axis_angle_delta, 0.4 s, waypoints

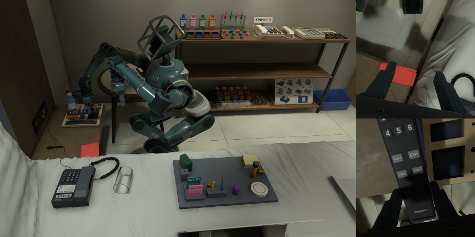R 478 -243 526, 0 -1 -100, -28 -96 0, 45. L 357 170 807, -6 1 -100, 17 98 0, 60. Base. Camera 656 1332 1547, -39 -71 -59, -89 46 4

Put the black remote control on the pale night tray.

right position: 2.5 -1.6 -6.2; rotation: 0.02 -0.17 -0.98 3.9; gripper: 4.0
left position: 0.0 0.0 0.0; rotation: -0.80 0.46 0.39 0.2
base: 0.0 0.0 0.0
